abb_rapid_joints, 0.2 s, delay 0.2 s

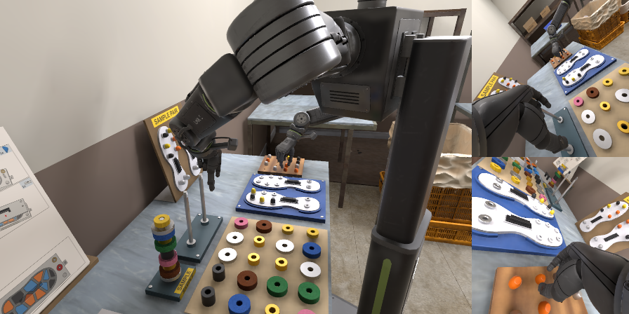R joints 10 49 -44 97 77 -47 -57, 380 -196 42, 0 0 -100, 26 96 0, 13, tips 13 21 104, 13 58 105, 5 36 62, -8 34 55, -18 33 50. L joints 72 113 -105 133 108 -36 -59, 263 341 238, 0 0 -100, -54 84 0, 38, tips 13 -5 104, 12 -73 105, 5 -36 63, -9 -33 55, -18 -33 50. Torso joints 875. Base. Camera -195 779 572, 61 -69 -40, -76 -65 -3
T_ROB_R: MoveAbsJ [10.5,49.4,-43.7,96.9,76.6,-46.8,-57.5], vmax, fine, tool0;
T_ROB_R: g_MoveTo 13.5;
T_ROB_R: Set_thumb [12.7,20.9,103.9];
T_ROB_R: Set_index [12.6,57.9,105.3];
T_ROB_R: Set_middle [4.9,36.0,61.8];
T_ROB_R: Set_ring [-8.2,33.6,55.1];
T_ROB_R: Set_little [-18.1,33.2,50.2];
T_ROB_L: MoveAbsJ [72.4,113.5,-105.3,133.0,108.2,-36.1,-58.9], vmax, fine, tool0;
T_ROB_L: g_MoveTo 37.7;
T_ROB_L: Set_thumb [12.6,-4.6,104.3];
T_ROB_L: Set_index [12.4,-73.5,105.2];
T_ROB_L: Set_middle [5.5,-36.2,62.6];
T_ROB_L: Set_ring [-8.8,-33.4,55.2];
T_ROB_L: Set_little [-18.3,-32.6,49.9];
Set_torso [874.9];
Set_base [0.0,0.0,0.0];

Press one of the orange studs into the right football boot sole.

T_ROB_R: MoveAbsJ [10.4,48.1,-44.2,94.7,76.6,-46.1,-59.1], vmax, fine, tool0;
T_ROB_R: g_MoveTo 11.4;
T_ROB_R: Set_thumb [12.7,22.4,104.4];
T_ROB_R: Set_index [12.6,55.4,104.8];
T_ROB_R: Set_middle [4.8,36.2,62.1];
T_ROB_R: Set_ring [-8.3,33.1,54.8];
T_ROB_R: Set_little [-18.0,33.2,50.4];
T_ROB_L: g_MoveTo 37.5;
T_ROB_L: Set_thumb [12.2,-3.9,104.3];
T_ROB_L: Set_index [12.2,-74.2,105.3];
T_ROB_L: Set_middle [5.5,-36.2,62.7];
T_ROB_L: Set_ring [-8.8,-33.4,55.3];
T_ROB_L: Set_little [-18.1,-32.6,50.0];
